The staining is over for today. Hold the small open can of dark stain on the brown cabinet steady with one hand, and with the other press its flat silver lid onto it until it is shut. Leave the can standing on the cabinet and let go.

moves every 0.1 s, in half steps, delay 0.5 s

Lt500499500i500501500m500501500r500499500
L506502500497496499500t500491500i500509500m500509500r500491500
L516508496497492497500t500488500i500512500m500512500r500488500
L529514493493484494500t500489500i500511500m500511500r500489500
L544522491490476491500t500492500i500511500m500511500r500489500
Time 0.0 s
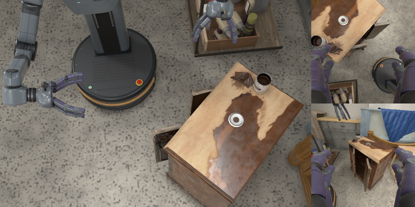C567 R412831409596526511513492401151t522413676i522587676m478587676r478413676e327870492 L557826474491590458401490500151t522588676i522412676m478412676r478588676e545800601

L554526490487472490500t500495500i500511500m500511500r500489500
L558528488485470489500t500495500i500511500m500511500r500489500
L557528486485470489500t500494500i500510500m500510500r500490500e489504515
L557528486487470488500t500493500i500504500m500504500r500496500e493504509
L559528486486468486500t500492500i500504500m500504500r500496500e495502509
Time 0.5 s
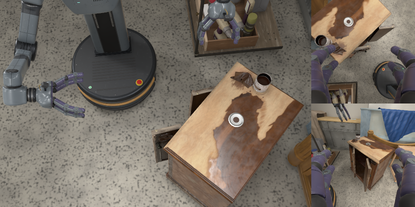C567 R412831409596526511513492401151t522413676i522587676m478587676r478413676e327870492 L564829473500589454401494489128t522574676i522427676m478427676r478573676e543800603

L559530486484468487500t500501500i500505500m500505500r500495500
L559528486484468487500t500494501i500517500m500517500r500483500
L558530488487468488500t500497500i500500499m500500499r500499500
L558530484487468488500t500490500i500507500m500507500r500493500
L558530484484468487500t500499499i500492500m500492500r500508500e512500482
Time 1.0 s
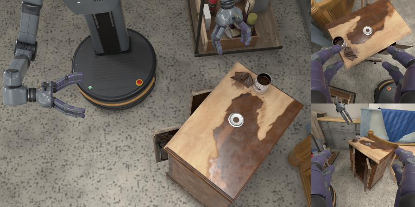C567 R412831409596526511513492401151t522413676i522587676m478587676r478413676e327870492 L581837469523581446408501461105t522564676i522439676m478439676r478561676e541800606

L559528486484470487500e515508479
L559528486486470486500e519508473
L556526484487470488500
L552528484487470490500
L542522488489476489500
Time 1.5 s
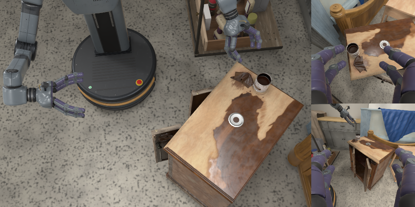C567 R412831409596526511513492401151t522413676i522587676m478587676r478413676e327870492 L598845465547570446423502436090t522556676i522447676m478447676r478553676e543798603

L529514491493484492500
L516506496496490495500
L506502500
hold
hold
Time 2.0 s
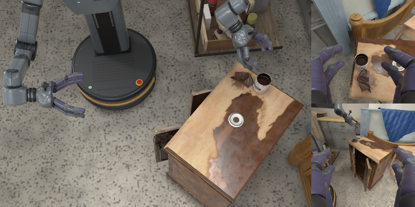C567 R412831409596526511513492401151t522413676i522587676m478587676r478413676e327870493 L613852461567558453443500418099t522559676i522441676m478441676r478559676e548800595

L500500500
R500508500e500510500 L500508500e502514499
R500524500e500524500 L500522500e502528499
R500538500e500538500 L500536500e501538497
R500548500e499544503 L500548500e501542497
R500550500e500546504 L500550500e501542497
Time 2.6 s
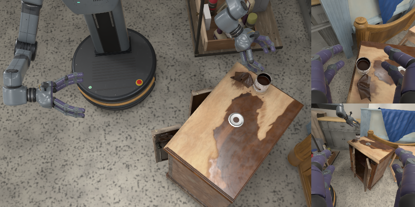C567 R412831409596526511513492401151t522413676i522587676m478587676r478413676e327870492 L615852461570556455446500416099t522559676i522441676m478441676r478559676e549800593

R500546500e501544502 L500546500e501542497
R498544501e500542500 L500544500e501542497
R498540501e500542500 L500540500e500542500
R500540500e500542500 L498540501e500542500
R500542500e500542500 L498542501e500542500
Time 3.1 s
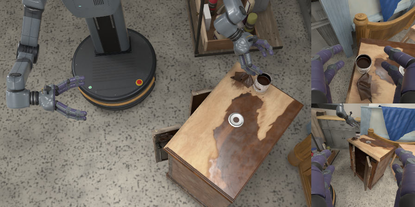C567 R412841409596526511513492401151t522413676i522587676m478587676r478413676e327880493 L616863460570556455446500416099t522559676i522441676m478441676r478559676e549810593

R500542500e500542500 L500542500e500542500
R500534500e500540496 L500534500e500542500
R500520500e500530494 L500520500e500536500
hold
hold
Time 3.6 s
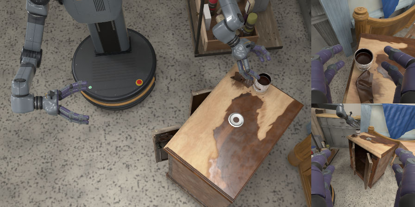C567 R412853409596526511513492401151t522413676i522587676m478587676r478413676e327891493 L615875460570556455446500416099t522559676i522441676m478441676r478559676e549821593

hold
hold
hold
L507514495t500498500i500501500m500501500r500499500
L514528492
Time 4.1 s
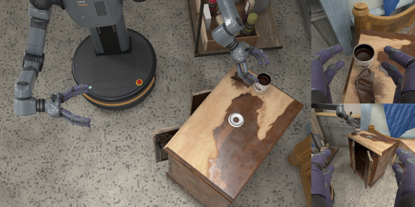C567 R412858409596526511513492401151t522413676i522587676m478587676r478413676e327897492 L616880460570556455446500416099t522559676i522441676m478441676r478559676e549828593

L518542486
L522548485i500501500
L523550482
L524548484
L521538488
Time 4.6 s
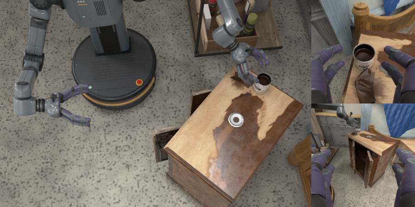C567 R412858409596526511513492401151t522413676i522587676m478587676r478413676e327897492 L617883459570556455446500416097t522558676i522441676m478441676r478558676e550828592

L513530490t500497500i500504500m500504500r500497500
L505518496t500489500i500512500m500512500r500489500e503506492
L500508500r500489500e500508500
L501502502t500490500i500512500m500512500r500489500
Lt500490500i500510500m500511500r500489500
